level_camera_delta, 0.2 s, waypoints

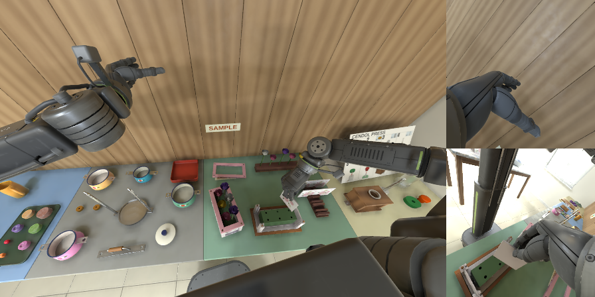R 252 526 235, 10 98 -15, -88 2 -47, 0, tips 13 33 105, 20 45 106, 5 45 106, -8 33 49, -17 32 47. L -181 131 376, 55 4 83, 84 -1 -55, 81, tips 13 10 103, 18 -89 104, 3 -90 105, -11 -90 102, -24 -88 86. Base. Camera 752, 0 74 67, 100 0 0

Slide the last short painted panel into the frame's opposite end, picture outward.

R460494490500523501500t501509497i499497499m500496498r500500499l500500500 L500500500500500500500 B500500500
